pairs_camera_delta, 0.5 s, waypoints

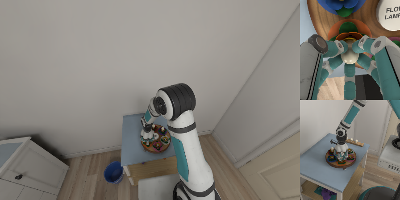R -20 336 846, 0 77 64, 62 50 -61, 22, tips 0 -19 146, 18 -6 146, 11 15 146, -11 15 146, -18 -6 145. Base. Camera 873, 0 -78 -63

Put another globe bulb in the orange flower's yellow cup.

position x=+0 y=+1 z=+1 rotation rx=+0.0 ry=-10.5 rz=-8.7 grip=+4 thumb thumb_x=+0 thumb_y=-1 thumb_z=+0 index index_x=+1 index_y=+0 index_z=+0 middle middle_x=+1 middle_y=+2 middle_z=+0 ring ring_x=-1 ring_y=+2 ring_z=+0 little little_x=-2 little_y=+0 little_z=+0 | base forward=+0 left=+0 turn_left=+0.0
